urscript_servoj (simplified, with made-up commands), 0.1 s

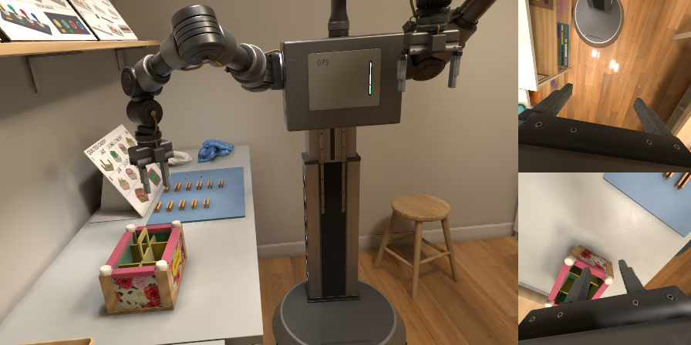R joints 110 13 104 123 64 5 88, 302 -562 207, 2 -1 -100, -72 69 -2, 50. L joints 140 26 -98 130 -69 43 -161, 356 151 439, 0 0 -100, 0 100 0, 110. Torso joints 768. Base. Camera 1266 -248 576, -94 -2 -34, 0 100 -8
right: servoj([1.9179, 0.2341, 1.8100, 2.1474, 1.1254, 0.0942, 1.5398])
right: rq_move(139)
left: servoj([2.4487, 0.4534, -1.7184, 2.2631, -1.2093, 0.7554, -2.8182])
left: rq_move(0)
set_torso([0.768])
set_base([0.000, 0.000, 0.0000])

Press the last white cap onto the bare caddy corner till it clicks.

right: servoj([1.9500, 0.3024, 1.7624, 2.2916, 1.1128, 0.0705, 1.3919])
left: servoj([2.4523, 0.4527, -1.7173, 2.2599, -1.2108, 0.7598, -2.8202])
set_torso([0.767])
set_base([0.000, 0.000, 0.0006])
